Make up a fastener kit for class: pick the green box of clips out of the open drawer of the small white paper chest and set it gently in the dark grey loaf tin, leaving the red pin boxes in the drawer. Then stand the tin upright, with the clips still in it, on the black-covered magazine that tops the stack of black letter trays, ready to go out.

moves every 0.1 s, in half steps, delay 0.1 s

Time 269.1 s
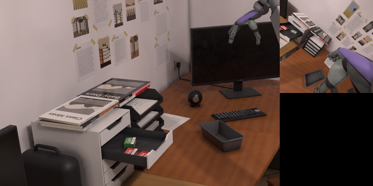C518 R604578648500600500411500545093t515490622i521603619m504605623r487605619l472601598e633545621

hold
Rm500499500
Ri498500500m500485501r500493502l500498501
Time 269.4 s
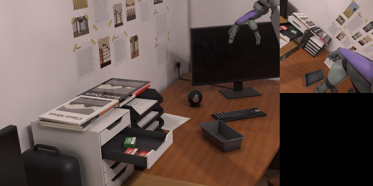C518 R604578648500600500411500545093t515490622i521603619m504605623r487605619l472601598e633545621

Ri496500500m500461494r500464501l501481507
Ri495500500m501442477r501441485l504457503
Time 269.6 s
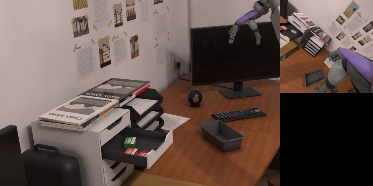C518 R605578648500600500411500545093t515490622i520603619m504597624r487602621l472600599e633545621

Rm502447465r503438464l509439482
Rm502468470r505460461l509450468
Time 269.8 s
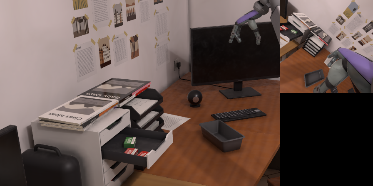C518 R605578648500600500411500545075t515490622i517603619m505557612r487560616l473573605e633545621

Ri499500500m501488483r503483471
Rm501497493l503492483
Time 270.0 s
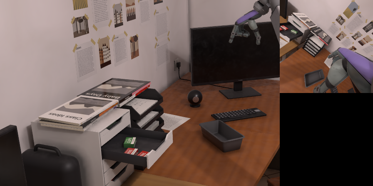C518 R604578648500600500411500545065t515490622i516603619m506538591r491534588l480536582e633545621

Rr500498494
R488504493500504500500t500504500i500497501l501499497
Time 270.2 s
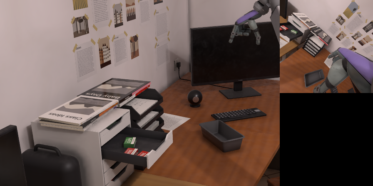C518 R604578648500600500411500545065t515490622i516603619m506537587r491532580l481533573e633545621

R469514482500508500500t500508500i500494502
R444526467500514500500t500510500i499491503r500500499l501500499
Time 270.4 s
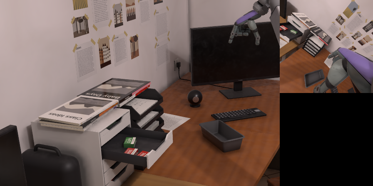C518 R603578647500600500411500546062t515492622i516602619m506537587r491531579l481532572e633546621

R425534456500520500500t500502500i500499500
R411540450500524500500t500511501i500490502m500499498r500500497l501500498
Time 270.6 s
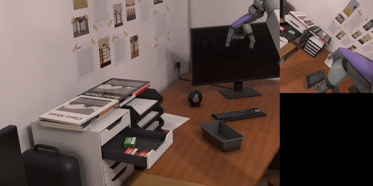C518 R597582644500600500414500551053t515498622i515596621m506537587r491531579l481532571e628548617

R404544445500526500500t500501500i500499500m499500500r500500499l501500500
R401546444501528502500t500504500i500496501
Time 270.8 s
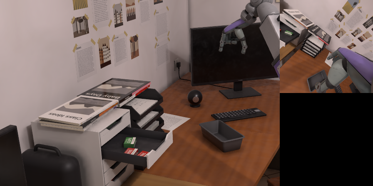C518 R588586639500600500419501558048t515501623i516594621m506536586r491531577l481532570e620552611

R401546444501528502500t500505500i500495501m500500501l501500500
R404544445501526502500t501520499i501481502m501499497r500499496l501499497
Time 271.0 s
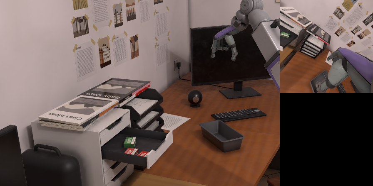C518 R575592632500600500427500568046t515503622i515592622m506536586r491531578l482532570e606559600

R404544445500526500500t500499500i500502500m501500500r500500501l501500500
R401544444500526500500t500499500i500501500r500500501
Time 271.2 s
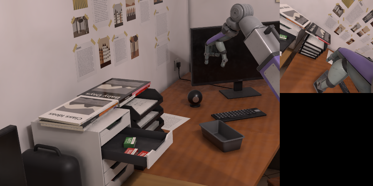C518 R568595628500600500431500573032t515512622i516583623m506536585r491531576l482532569e602561597

R401544444500526500500t499489500i499510499l500501502
R404544445501526502500t500495499
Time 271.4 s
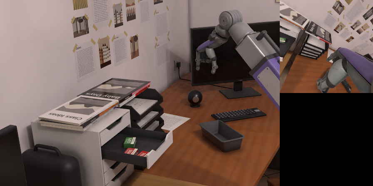C518 R558600623501600500438501579040t515507623i516589622m507536586r491531578l482532570e592565590

R403546443501528502500
R402546445501528502500
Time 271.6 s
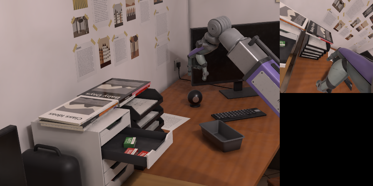C518 R548604617501600500446500584045t515504622i515591622m507536586r491531578l482532570e583569584

R402544445501526502500
R402544445498526501500
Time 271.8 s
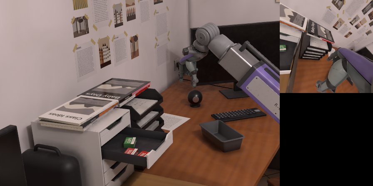C518 R538609612500600500455500589045t515503622i515592622m507536586r491531578l482532570e573573578

R403544443498526501500
R404544445500526500500
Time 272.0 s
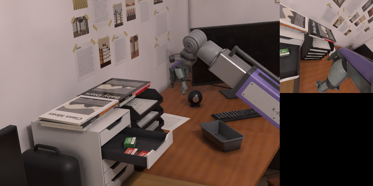C518 R528613606500600500463500593045t515503622i515592622m507536586r491531578l482532570e563576573

R404546445501526502500
R403548447501528502500
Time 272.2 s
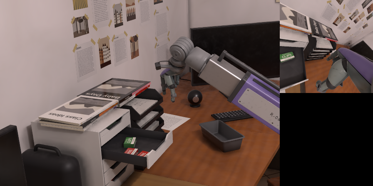C518 R518618601501600500472500596046t515503622i515592622m507536586r491531578l482532570e552580568

R407550450498528501500
R410558457498530501500
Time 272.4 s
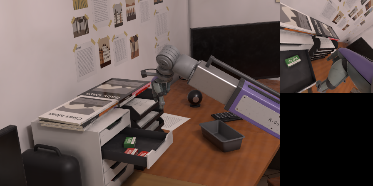C518 R509623595500600501481499598046t515503622i515592622m507536586r491531578l482532570e541584562

R417568467498534501500
R433570481500534500500
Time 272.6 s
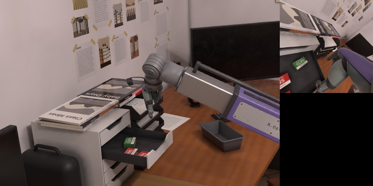C518 R499629591500600500492500600046t515503622i515592622m507536586r491531578l482532570e530588558

R454566496501530502500
R470554503501522502500
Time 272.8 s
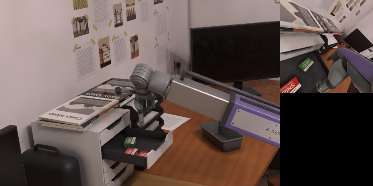C518 R493637590501600500504500600046t515503622i515592622m507536586r491531578l482532570e520593556

R483540506498516501500
R493522504498510501500
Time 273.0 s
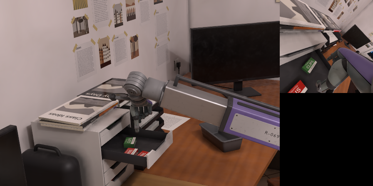C518 R490642590500600501512499599046t515503622i515592622m507536586r491531578l482532570e515599556

R500510504
hold
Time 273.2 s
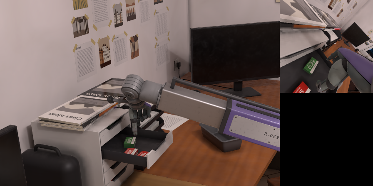C518 R489644590500600500515500599046t515503622i515592622m507536586r491531578l482532570e512601557

hold
hold
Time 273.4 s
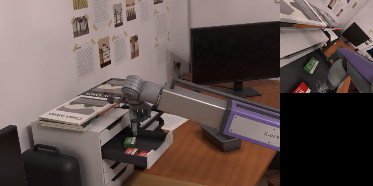C518 R489644591500600500515500599046t515503622i515592622m507536586r491531578l482532570e512601557

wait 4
R504496500
hold
hold
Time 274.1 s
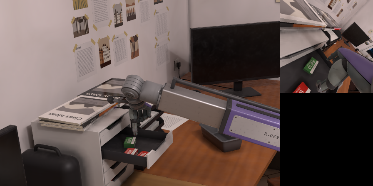C518 R489644591500600500515500599046t515503622i515592622m507536586r491531578l482532570e513601557

R503496501
hold
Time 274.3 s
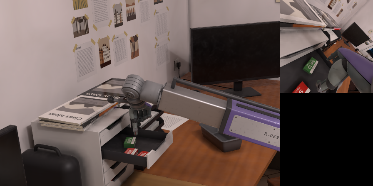C518 R489644591500600500515500599046t515503622i515592622m507536586r491531578l482532570e513601557

hold
R493510508
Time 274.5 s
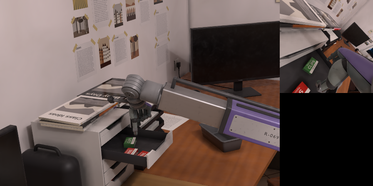C518 R490644591500600500515500599046t515503622i515592622m507536586r491531578l482532570e513601557

R481524516
R468538522
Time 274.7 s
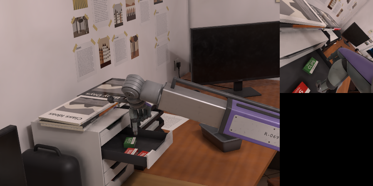C518 R489644591500600500515500599046t515503622i515592622m507536586r491531578l482532570e512601557

R465546524
R470548521
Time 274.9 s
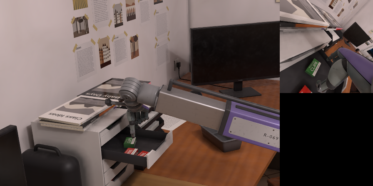C518 R485649594500600500515500599046t515503622i515592622m507536586r491531578l482532570e507606560

R480544514
R490534507
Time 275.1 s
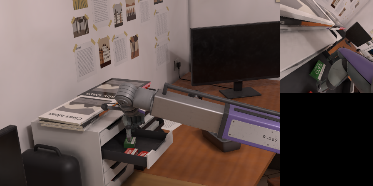C518 R482653595500600500515500599046t515503622i515592622m507536586r491531578l482532570e506609561

R497526504
R501512502
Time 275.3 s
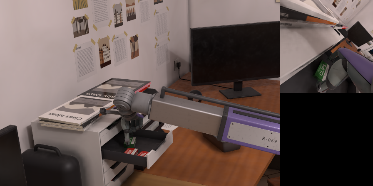C518 R481657596500600500515500599046t515503622i515592622m507536586r491531578l482532570e504612562

hold
R503498501
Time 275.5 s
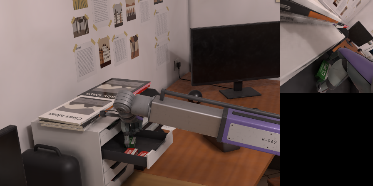C518 R481659596500600500515500599046t515503622i515592622m507536586r491531578l482532570e504614562

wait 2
Rt500503500i500497500
Rt500506500i500493501
Rt500509500i500490501
Rt500510500i500491501
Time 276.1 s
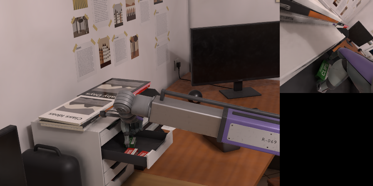C518 R481659596500600500515500599042t515505622i515589622m507536586r491531578l482532570e504614562

Rt500508500i500493500
Rt500500501
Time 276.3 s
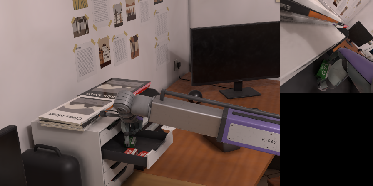C518 R481659596500600500515500599034t515510622i515583623m507536586r491531578l482532570e504614562

Rt500502500i500489500m500499498r500500497l501500499
Rt500508499i501484500m500498496r500499496l502499496
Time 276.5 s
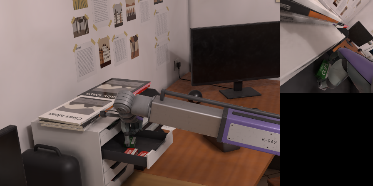C518 R481659596500600500515500599034t515510622i515582623m507536586r491531578l482532570e504614562

Rt501513498i501484499m500498496r500499496
Rt501516498i502482498m500498496r500499496l502499496
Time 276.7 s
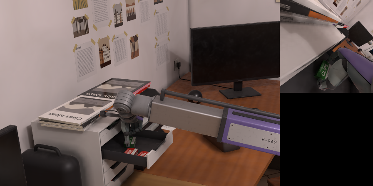C518 R481659596500600500515500599033t515509622i515579623m507535584r492531576l482532568e504614562

Rt501518497m500498496r500499496l501499496
Rt501516498m500499496r500499496l501499496
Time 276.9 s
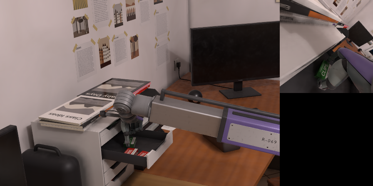C518 R481659596500600500515500599032t515510622i515579623m507534582r492530574l483531565e504614562

Rm500499496r500499496l501499496
R504496500m500499496r500499496l501500496
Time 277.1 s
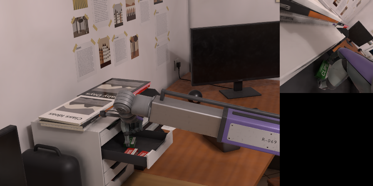C518 R481659596500600500515500599031t515510622i515580623m507533580r492530573l483531563e504614562

R513480496m500499496r500499496
R522458491m500499496r500499496l500500498
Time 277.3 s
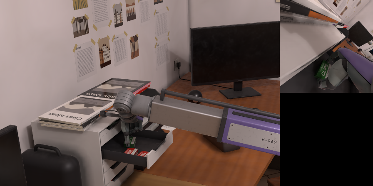C518 R481659596500600500515500599031t515510623i515579623m507533577r492529570l484530561e504614562

R531432490m500499496r500499496l500500498
R537420493
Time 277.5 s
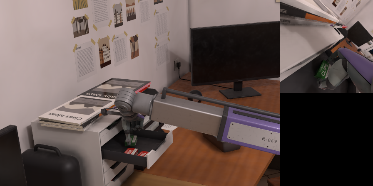C518 R483656595500600500515500599031t515510623i515579623m507532575r492529568l484530559e506611561

R545428505498504501500m500500497r500500496l500501499
R553446521496506500500
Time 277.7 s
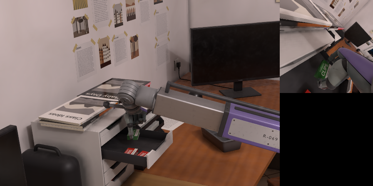C518 R486648594500600500515500599030t515510623i515579623m507531573r492528567l483530558e509604560

R562472545493510499500
R571490563491512500500
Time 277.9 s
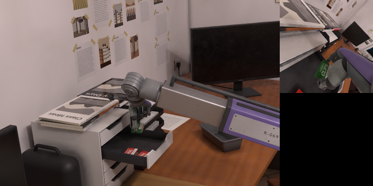C518 R491642596499600499517501599030t515510623i515579623m507532571r492528565l483531557e513599562

R580508577492514502500
R584514581492514502500
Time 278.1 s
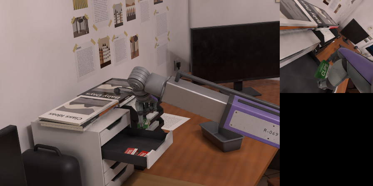C518 R497641601499600496521504598030t515510623i515579623m507532571r492528565l483531557e518598568

R583516584492512502500
R584518586492510502500
